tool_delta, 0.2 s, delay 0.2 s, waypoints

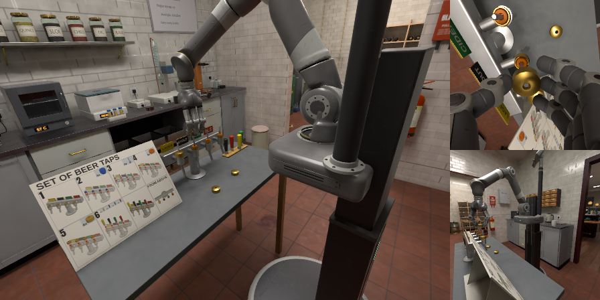R -162 302 908, 0 100 -1, 42 0 -91, 35, tips 0 -28 175, 30 23 177, 0 30 178, -30 24 177. Base. Camera 1392, -3 42 91, 100 6 0

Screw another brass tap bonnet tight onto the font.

R501495504501500500485t500505498i500499500m500491498r500500500 B500500500
